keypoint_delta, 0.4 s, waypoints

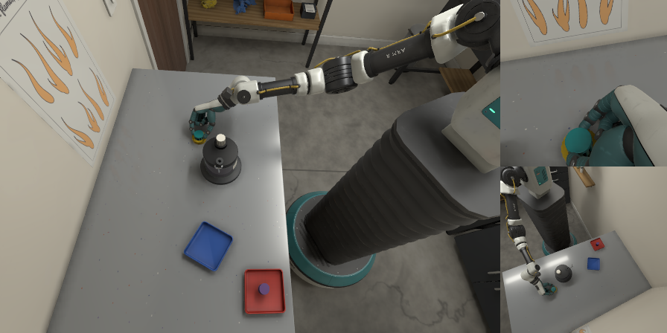R -123 735 528, -23 70 -67, -95 0 32, 17, tips 15 23 124, 15 68 125, 7 43 71, -10 40 63, -21 39 57. Base. Camera 1605, 8 88 48, 100 -9 0

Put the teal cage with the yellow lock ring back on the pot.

R500476500486500505515500495t501514497i502486497m500500495r500500495l500500497 B500500500
